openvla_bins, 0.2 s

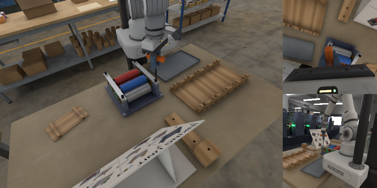R 59 -124 588, 9 67 74, -56 64 -52, 17. Base. Camera 552, -9 -68 -73

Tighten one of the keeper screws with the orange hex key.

127 128 128 121 74 68 0 128 128 128
